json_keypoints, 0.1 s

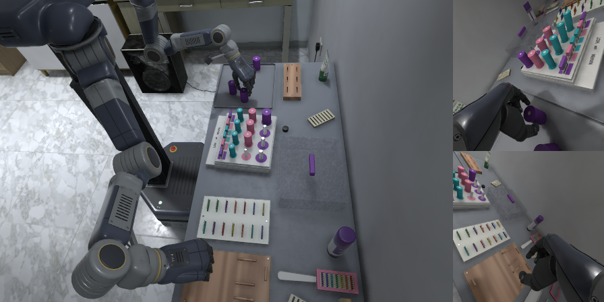R 372 -632 247, 0 0 -100, 92 40 0, 17, tips 15 24 124, 15 69 126, 6 44 74, -10 40 66, -21 39 60. L 419 97 62, 0 0 -100, -77 64 0, 27, tips 15 -18 125, 15 -76 126, 6 -43 74, -10 -40 66, -22 -39 60. Base. Camera 529 -756 881, -15 55 -82, 99 9 -12
{"right": {"points": [372.2, -632.0, 366.6, 354.7, -639.4, 246.7, 388.9, -624.3, 246.6], "thumb": [14.5, 23.9, 124.2], "index": [15.0, 69.0, 125.6], "middle": [6.4, 43.6, 74.0], "ring": [-10.0, 40.2, 66.3], "little": [-21.4, 39.1, 59.7]}, "left": {"points": [418.9, 96.3, 181.7, 401.0, 111.7, 61.8, 436.7, 81.8, 61.7], "thumb": [14.8, -18.2, 124.5], "index": [14.9, -76.1, 126.0], "middle": [5.9, -43.5, 74.2], "ring": [-9.8, -40.2, 65.9], "little": [-21.6, -38.6, 59.7]}, "base": [0.0, 0.0, 0.000]}

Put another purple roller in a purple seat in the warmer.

{"right": {"points": [372.3, -632.0, 366.6, 354.8, -639.4, 246.7, 389.0, -624.4, 246.5], "thumb": [14.6, 24.0, 124.2], "index": [14.8, 69.3, 125.6], "middle": [6.3, 43.8, 73.1], "ring": [-10.0, 40.2, 66.5], "little": [-21.3, 39.2, 59.7]}, "left": {"points": [418.9, 96.5, 181.9, 404.0, 109.3, 61.9, 433.6, 84.6, 61.8], "thumb": [14.8, -23.2, 124.5], "index": [14.9, -68.1, 126.0], "middle": [5.9, -43.7, 74.5], "ring": [-9.9, -40.2, 66.0], "little": [-21.3, -38.6, 59.7]}}
